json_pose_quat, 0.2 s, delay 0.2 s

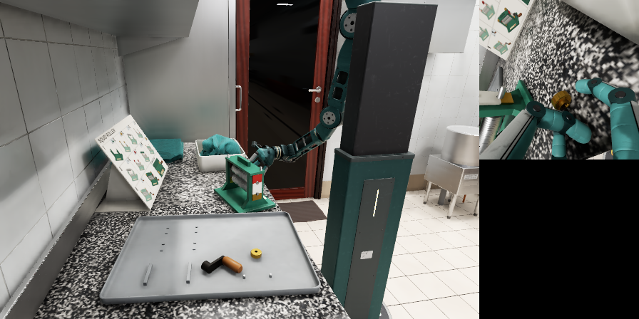R 217 375 867, -15 82 -55, 10 -54 -84, 50, tips 0 29 106, 30 17 152, -31 18 152. Base. Camera -971 631 1358, 93 -18 -33, -19 -98 1
{"arm": {"position": [0.217, 0.375, 0.867], "rotation": [0.473, -0.877, -0.077, 0.041], "gripper": 0.050, "thumb": [0.000, 0.029, 0.106], "index": [0.030, 0.017, 0.152], "middle": [-0.031, 0.018, 0.152]}, "base": [0.000, 0.000, 0.000]}

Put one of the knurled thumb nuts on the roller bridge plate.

{"arm": {"position": [0.209, 0.383, 0.867], "rotation": [0.361, -0.927, -0.094, 0.041], "index": [0.032, 0.018, 0.152], "middle": [-0.030, 0.017, 0.153]}}
